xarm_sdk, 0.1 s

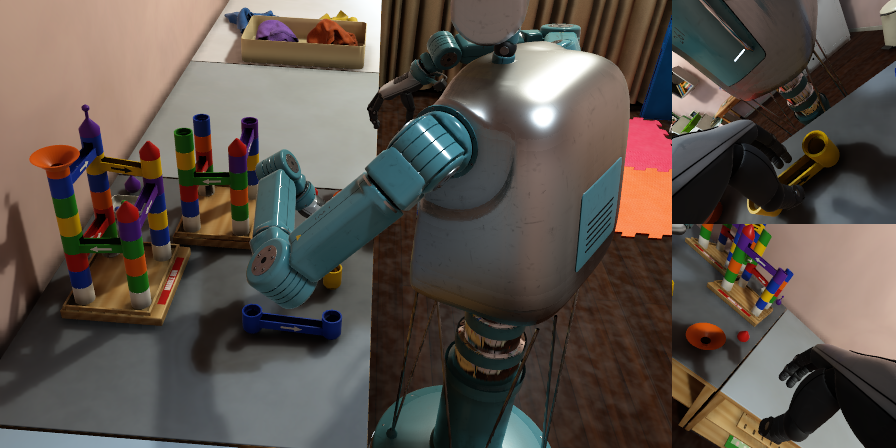R 460 -251 899, 0 0 -100, 87 50 0, 57, tips 15 11 124, 21 82 126, 4 83 126. L 333 143 783, 0 0 -100, 70 71 0, 35, tips 15 -21 124, 21 -70 126, 4 -72 125. Base. Camera -381 1066 1663, 50 -66 -57, -78 -63 4
right.set_servo_cartesian([459.8, -250.9, 898.6, 179.9, 0.0, 119.8])
right.set_gripper_position(504)
right.move_thumb(14.9, 10.6, 124.3)
right.move_index(21.3, 82.5, 125.5)
right.move_middle(3.9, 82.7, 125.7)
left.set_servo_cartesian([332.9, 142.6, 783.1, -180.0, 0.2, 135.2])
left.set_gripper_position(310)
left.move_thumb(15.1, -21.4, 124.4)
left.move_index(20.7, -70.3, 125.6)
left.move_middle(4.1, -72.5, 124.9)
base.move(0.0, 0.0, 0.0)

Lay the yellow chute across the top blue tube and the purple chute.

right.set_servo_cartesian([459.9, -250.8, 898.7, 179.9, 0.0, 119.8])
right.set_gripper_position(506)
right.move_thumb(14.9, 9.9, 124.3)
right.move_index(21.3, 82.1, 125.6)
right.move_middle(4.2, 82.9, 125.7)
left.set_servo_cartesian([332.9, 142.5, 773.9, -180.0, 0.2, 135.2])
left.set_gripper_position(241)
left.move_thumb(15.1, -25.4, 124.4)
left.move_index(20.7, -64.3, 125.6)
left.move_middle(4.1, -68.5, 124.9)
base.move(0.0, -0.1, 0.0)
